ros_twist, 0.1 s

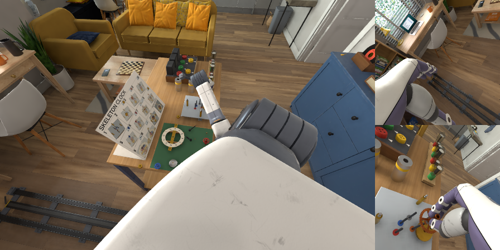R 433 -634 159, 1 -8 -100, 25 -97 8, 1, tips 15 38 124, 24 51 125, 6 56 126, -10 43 56, -22 41 51. L 539 151 523, 0 0 -100, -100 0 0, 96, tips 15 12 123, 21 -106 124, 4 -106 125, -13 -107 122, -28 -104 102. Base. Head -52 55. Camera 95 -56 767, 36 -45 -82, -78 -62 0

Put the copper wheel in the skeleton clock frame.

right_twist: {linear: {x: -0.012, y: -0.003, z: -0.026}, angular: {x: 0.00, y: 0.00, z: 0.00}}
right_gripper: {position: 0.000}
right_thumb: {thumb_x: 0.000, thumb_y: 0.000, thumb_z: 0.000}
right_index: {index_x: 0.000, index_y: 0.000, index_z: 0.000}
right_middle: {middle_x: 0.000, middle_y: 0.000, middle_z: 0.000}
right_ring: {ring_x: 0.000, ring_y: 0.000, ring_z: 0.000}
right_little: {little_x: 0.000, little_y: 0.000, little_z: 0.000}
left_twist: {linear: {x: 0.000, y: 0.000, z: 0.000}, angular: {x: 0.00, y: 0.00, z: 0.00}}
left_gripper: {position: 0.096}
left_thumb: {thumb_x: 0.000, thumb_y: 0.000, thumb_z: 0.000}
left_index: {index_x: 0.000, index_y: 0.000, index_z: 0.000}
left_middle: {middle_x: 0.000, middle_y: 0.000, middle_z: 0.000}
left_ring: {ring_x: 0.000, ring_y: 0.000, ring_z: 0.000}
left_little: {little_x: 0.000, little_y: 0.000, little_z: 0.000}
cmd_vel: {linear: {x: 0.000, y: 0.000}, angular: {z: 0.00}}
head: {pan: 0.00, tilt: 0.00}
